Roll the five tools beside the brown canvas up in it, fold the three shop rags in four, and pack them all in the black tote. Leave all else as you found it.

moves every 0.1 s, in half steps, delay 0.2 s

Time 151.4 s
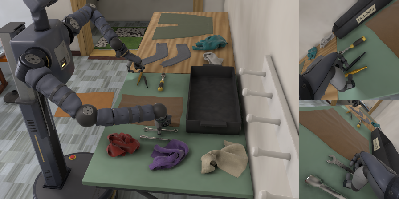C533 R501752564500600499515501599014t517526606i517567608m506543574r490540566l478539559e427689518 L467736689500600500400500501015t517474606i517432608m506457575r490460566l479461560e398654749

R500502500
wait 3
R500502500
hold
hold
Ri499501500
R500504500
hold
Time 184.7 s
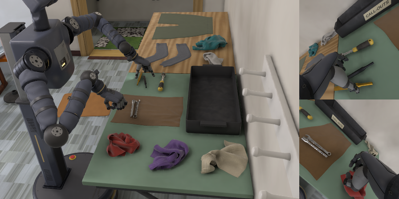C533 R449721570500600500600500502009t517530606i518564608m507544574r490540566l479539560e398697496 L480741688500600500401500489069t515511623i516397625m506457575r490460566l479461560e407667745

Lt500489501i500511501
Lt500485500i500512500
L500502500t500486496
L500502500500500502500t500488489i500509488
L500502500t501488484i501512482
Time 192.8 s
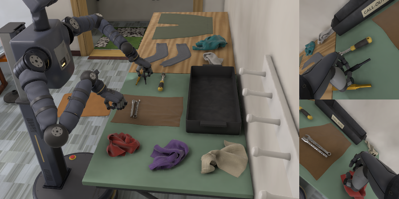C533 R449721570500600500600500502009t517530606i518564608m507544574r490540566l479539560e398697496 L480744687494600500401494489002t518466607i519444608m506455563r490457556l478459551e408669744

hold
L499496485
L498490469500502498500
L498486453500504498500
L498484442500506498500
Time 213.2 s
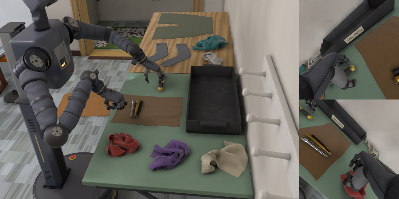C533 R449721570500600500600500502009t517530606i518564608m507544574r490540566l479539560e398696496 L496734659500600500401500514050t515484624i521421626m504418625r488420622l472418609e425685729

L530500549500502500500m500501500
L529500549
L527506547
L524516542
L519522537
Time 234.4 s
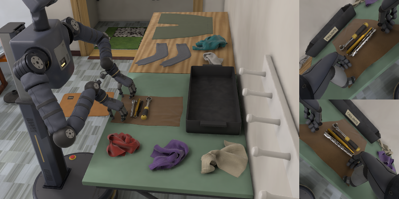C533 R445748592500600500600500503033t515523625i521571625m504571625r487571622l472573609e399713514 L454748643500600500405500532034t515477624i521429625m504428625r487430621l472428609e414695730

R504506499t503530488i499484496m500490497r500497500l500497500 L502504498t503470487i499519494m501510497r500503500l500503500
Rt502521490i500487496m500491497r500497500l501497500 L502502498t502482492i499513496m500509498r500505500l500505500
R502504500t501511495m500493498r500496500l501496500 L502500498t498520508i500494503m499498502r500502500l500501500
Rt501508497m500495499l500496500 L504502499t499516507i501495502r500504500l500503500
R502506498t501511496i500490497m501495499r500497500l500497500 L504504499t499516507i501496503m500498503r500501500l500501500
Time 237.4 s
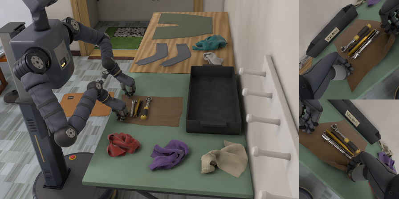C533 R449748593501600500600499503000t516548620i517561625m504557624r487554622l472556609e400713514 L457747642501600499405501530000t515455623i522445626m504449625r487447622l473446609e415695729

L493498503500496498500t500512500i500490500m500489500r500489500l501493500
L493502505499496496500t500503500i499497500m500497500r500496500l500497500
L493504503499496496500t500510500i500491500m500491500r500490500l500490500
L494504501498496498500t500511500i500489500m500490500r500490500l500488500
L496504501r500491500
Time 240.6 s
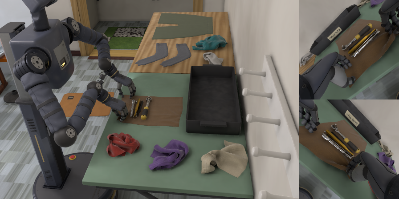C533 R449748592501600500600499503000t516548620i517561625m504557624r487554622l472556609e400713514 L454748643505600498403505525029t515474624i521431625m504430625r487433622l472431609e412696730

L502504500t501491498i500505499m500503499r500502500l500502500
Ri503478491 L500504500t501487496i500508498m500505499r500503500l500502500
L500504500t501492498i500506499m500504500
L500504498t500500501i500501500r500502500l500503500
Lt499517505i500491503m500495502r500494500l500494500
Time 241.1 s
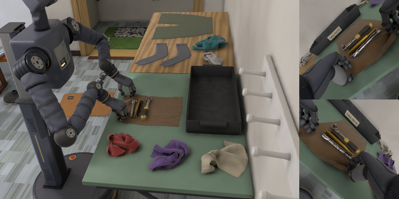C533 R449748592501600500600499503000t516548620i518561625m504557624r487554622l472556609e400713514 L454748643505600498403505525012t516463621i521438623m504434624r487436622l472434609e412696730

R500500500500500500500l501499500 L500500500i500491502m500493502
Lt499516504i500492502m500493502
Lt499514502i500497500m500498500
Rt502524486 Lt499514502m500501500
Lt499514502i500501500
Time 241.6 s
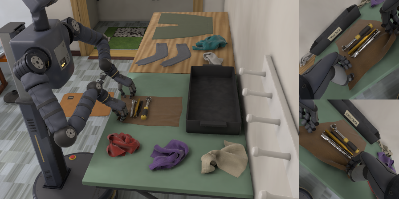C533 R449748592501600500600499502000t518548620i520561626m505556624r488554622l473555609e400713514 L455748642505600498403506525023t516468624i521431626m504430626r487431622l472429609e412697730

Lt499513501
Rr500499500
Lt498511501
hold
Lt499502501i500505500m500505500r500504500l500504500
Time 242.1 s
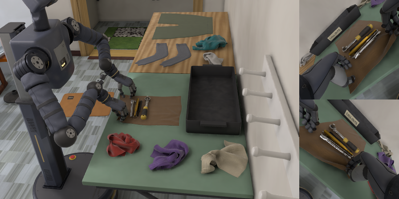C533 R449748592501600500600499502000t518548620i520562626m505556624r488554622l473555609e400713514 L455748642505600498403506525029t516476624i521432626m504431626r487431622l472428609e412697730

R502498502 L497502504t499490501i500511500m500511500r500511500l500511500
R502494502 L497498504502502502500t500497499i500502499m500502499r500507500l500507500
R502490502 L500492502t501484496i500509497m500505498r500507500l501508500
R502486502 L500484500502502502500t500502500i500495500m500495500r500494500l500494500
R502486502500500502500 L498484498502504502500t499507501i500492501m500494501r500491500l501492500
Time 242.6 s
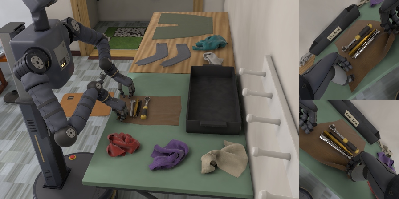C533 R449747592501600500600499503000t518549620i520562626m505556624r488553622l473555609e401713515 L454747643504600498404504526015t516468623i521439624m504438625r487440622l472438610e413696730

R499486504 L498486498502504502500i500491501
R500486502 L496490499502504502500t500509500i500492500m500493500r500492500l500492500
R502486502 L496492499502506502500t500503500i500497500m500497500r500497500l500497500
R504486501 L494494499502506502500t500507500i500493500m500493500r500493500l500493500
R504486501 L493494496500506502500t500503500i500497500m500497500r500497500l500497500
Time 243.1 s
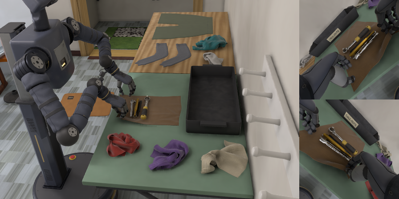C533 R449743593500600500600500502000t518549620i520562626m505556624r488553622l473555609e403712516 L454744642501600500405501530033t515477624i521429625m504429625r487428622l473427610e414695730

R506486499 L489496496500506500500t500508500i500493500m500493500r500493500l500492499
R508486500 L487496495500506500500t500503500i500497500m500497500r500497500l500497499
R510486500 L485496495500506502500t500508500i500493500m500492500r500493500l500494500
R510486500 L485496495500506502500t500503500i500497500m500497500r500497500l500497500
R511488498 L487498495500506500500t500507500i500493500m500493500r500493500l500493500
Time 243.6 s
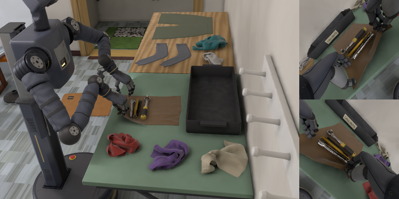C533 R451739593500600500600500503000t518549620i520562626m505556624r488553622l473555609e404712516 L451742641501600500406501535046t515484624i521423625m504422626r487422622l473420609e414694730

R511488498i499477491 L487498495500506500500t500503500i500497500m500497500r500497500l500497500
R509490498 L487498495500506500500t500505500i500495500m500495500r500495500l500495500
R506492499m500492497 L490500498
Rt503524486
L498500500
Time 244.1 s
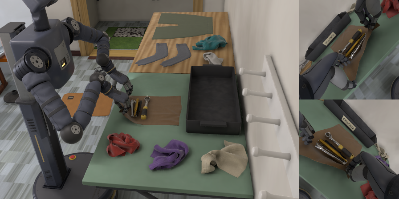C533 R453736593500600500600500502000t517549620i515562626m504555623r488553622l473555609e407710517 L447742640500600500408500540062t515491624i521415625m504415626r487414622l472411609e414694731

Rl500499500
Ri504476490m501492496
Rr500499500
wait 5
L499502496499500496500
L497504493494500489500
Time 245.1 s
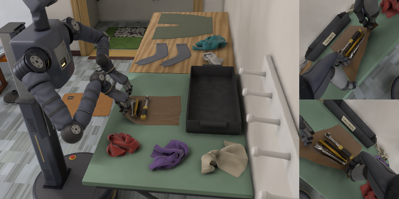C533 R454736593500600500600500502000t517549620i516562626m504555624r488552622l473554609e407710517 L447742640500600500408500540064t515493624i521414625m504413626r487413622l472410609e413694731

L496504491492500482500
L494506491490500478500r501500500
L492506488491500476500
L495506487491500476500
L495506487490502478500
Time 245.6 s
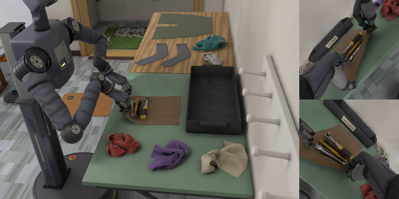C533 R454736593500600500600500502000t517549620i516562626m504555624r488552622l473554609e407710517 L447743638512599495409514539064t515493624i521414625m504413626r487413622l472410609e409696732

L496506491490500479500t500499500i500501500m500501500r500501500l500501500
L497506493493500484500
R500500500 L497504493494500489500
L499502496497500493500
Le504498501
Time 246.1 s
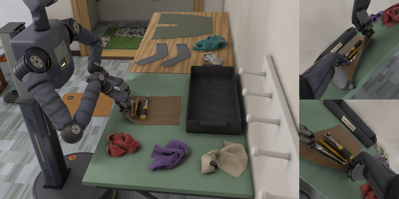C533 R454736593500600500600500502000t517549620i516562626m504555624r488552622l473554609e407710517 L446744635532594486414535538063t515492624i521414625m504414626r488414622l472412609e401700732

hold
hold
Lt500499500i500501500r500502500l500502500
L502500500t501492500i500504500m500502499r500505500l500505500
L504502499t500497500m500504500r500503500l500503500
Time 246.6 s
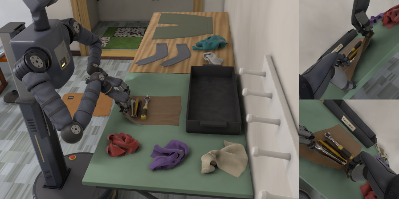C533 R454736593500600500600500502000t517549620i516562626m504555624r488552622l473554609e407710517 L446744634534593485415537537063t515492624i521414625m504414626r488414622l472412609e402700731

L507502497t500493500i500504500m500503500r500505500l500505500
L505502497t501481497i500510499m500506499r500504500
L504502499t500496500i500505500m500505500r500505500l500505500
L504502499t500500501i500504500m500505500r500505500l500504500
L504502499t499502501i500504500m500504500r500505500l500505500
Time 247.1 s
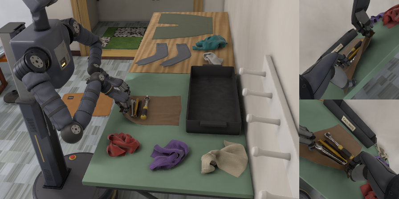C533 R454736593500600500600500502000t517549620i516562626m504555624r488552622l473554609e407710517 L447745634534593485415537537040t516477623i521424625m504420625r488421622l472419609e402700731

L504502499i500504500m500505500r500505500l500504500
L504502499t500496500i500504500m500505500r499506500l500505500
L505500497t500496500i500504500m500504500l500504500
Lt500496500i500504500m500505500r500505500l500505500
L504500499t500496500i500504500m500504500l500504500
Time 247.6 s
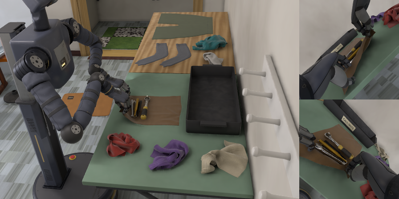C533 R454736593500600500600500502000t517549620i516562626m504555624r488552622l473554609e407710517 L449745634534593485415537537036t515478624i521428625m504427625r488428622l472426609e403700731

Lt500496500i500504500m500504500r500505500l500505500
L502500498t500496500i500504500m500504500l500504500
L502498498t500495500i500504500m500504500r500505500l500505500
L504498499t500495500i500504500m500504500
Lt500495500i500504500m500504500r500505500l500505500
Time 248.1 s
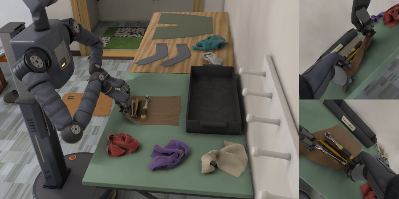C533 R454736593500600500600500502000t517549620i516562626m504555624r488552622l473554609e407710517 L450745633534593485415537537022t515472625i521436625m504434625r487436622l472434609e403701730

L502500498t500495500i500504500m500504500
L502498498t500495500i500504500m500505500r500505500l501505500
L502498498t500495500i500504500m500505500
Lt500498499i500502500m500502500r500503499l500503500
Lt501489496i500505498m500502499r500504499l500504500
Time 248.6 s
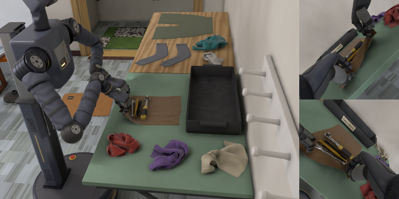C533 R454736593500600500600500502000t517549620i516562626m504555624r488552622l473554609e407710517 L451745633534593485415537537008t515464625i521442625m504441625r487442622l472441609e404701730

Lt500497500i500503500m500503500r500504500
Li500503500m500504500r500505500l500506500
L500498498t499500502i500502501m500504501r500505500l500506500
Lt500497500i500504500m500504500r500505500l500505500
Lt500495500i500505500m500505500
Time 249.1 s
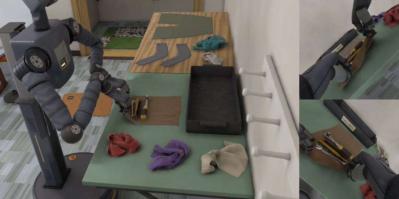C533 R454736593500600500600500502000t517549620i516562626m504555624r488552622l473554609e407710517 L451745633534593485415537537000t515459624i521446625m504445625r487448622l472446609e404701730

L500500500t500495500i500506499m500505500
Lt500494500m500503500
Lt502482493i499511496m500504497
Lt504466484i497519491m501510495
Lt506458477i496525488m501512494
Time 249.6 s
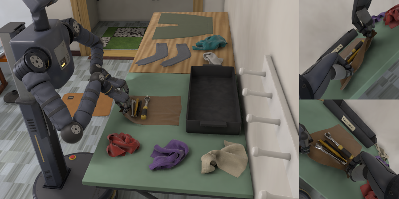C533 R454736593500600500600500502000t517549620i516562626m504555624r488552622l473554609e407710517 L451745633534593485415537537000t515458626i522449626m504451626r487453622l472451609e404701730

hold
hold
hold
hold
R502496500500498500500 L498498502t506466481i496522489m501510494
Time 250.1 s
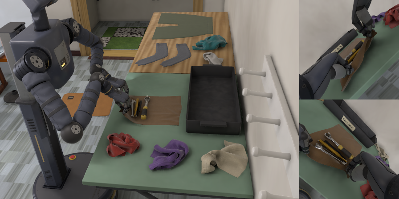C533 R454736593500600500600500502000t517549620i516562626m504555624r488552622l473554609e407710517 L451745633534593485415537537000t514451624i523450626m504452625r487453622l472451609e404701730

R502494498500496500500 L496496501498502500500t504479490i497514493m501506496r500499500l500498500
R504492499500494500500 L494494501t502503499i499497500m499494499r500492500l500493500
R504492499500492500500 L492492500500504498500t500506500i499501499m498497500r500495500l500495500
R506490499500492500500 L492492500500504498500t500514500i499494499m500491500r500492500l499490500
R506490499500492500500 L490494500500504500500t500508501i499499499m500495501r500497500l500496500
R506492499500492500500 L490494500500504500500t501511501i499491500m500490501r500491500l501492500
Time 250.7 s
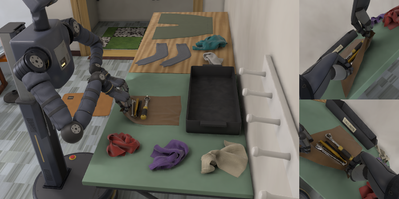C533 R455735593500600500600500508000t517549620i516562626m504555624r488552622l473554609e408709516 L449743633534593484416538539000t514456623i522447626m504449625r487447622l472445609e403700731

R507492497500492498500 L488492499500504500500t501504500i500496500m500495500r500495500l501496500
R507492497500492500500 L488492499500504500500t500509500i500491500m500491500r500491500l500493500
R506492499500494500500 L486494497500504500500t500503500i500497500m500497500r500497500l500497500
R508492500500494500500 L486496497500506500500t500509500i500491500m500492500r500491500l500491500
R508494500500494500500e508488491 L484496497t500504500i500497500m500497500r500497500l500496500
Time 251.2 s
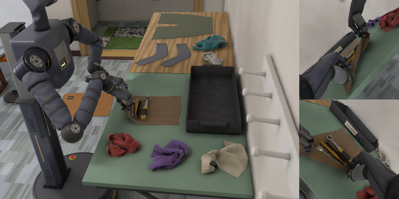C533 R456733592500600500599500514000t518549620i516562626m504555624r488552622l473554609e409707514 L447742633534593483417538542015t515468624i521438625m504438625r487438622l472436609e403698732

R509494498500494500500 L484496497500504500500t500510500i500491500m500491500r500491500l500490500
R507494497500494500500 L482496496500504500500t500503500i500497500m500497500r500497500l500497500
R507494497500494500500 L482496496500504500500t500508500i500492500m500492500r500491500l500492500
R506494499500496500500 L484496497500504500500t500503500i500497500m500497500r500497500l500498500
R504496499500496500500 L488496498t500507500i500493500m500493500r500494500l500494499
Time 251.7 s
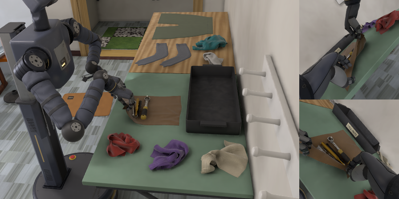C533 R459731592500600500598500521000t518550620i516562626m504555624r488552622l473554609e410704512 L442740632533593482419538546035t515478624i521428625m504428625r487428622l472425610e401698733

R504498499 L490498498500502500500i500496500m500496500r500496500
R502498498
hold
hold
hold
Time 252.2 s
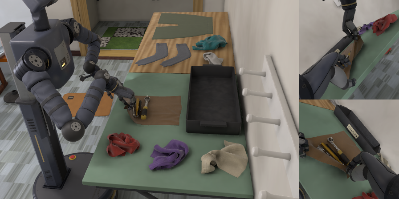C533 R460730592500600500597500523000t518550620i516562626m504555624r488552622l473554609e411703512 L439740631533593481420538547049t515485624i521421625m504421625r487420622l472419609e401698733

hold
hold
hold
hold
hold
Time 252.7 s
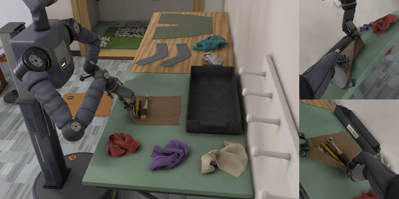C533 R460730592500600500597500523000t518550620i516562626m504555624r488552622l473554609e411703512 L440740631533593481420538547050t515486624i521421625m504421625r487420622l472419609e401698733

hold
hold
hold
hold
hold
